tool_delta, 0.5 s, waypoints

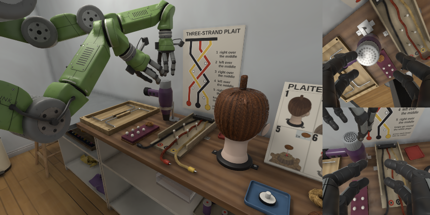R -29 136 720, 54 65 54, 71 0 -70, 27, tips 18 -22 147, 18 22 146, -18 22 146, -18 -22 147. L 19 137 857, 0 100 0, 27 0 -96, 64, tips 18 40 147, 18 -40 147, -18 -40 147, -18 40 147. Base. Camera 419, -1 35 94, 100 4 0

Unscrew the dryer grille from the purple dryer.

R500500500500499498500t500500500i500500500m500500500r500500500 L499483527500500499485t500494500i500507500m500507500r500493500 B500500500
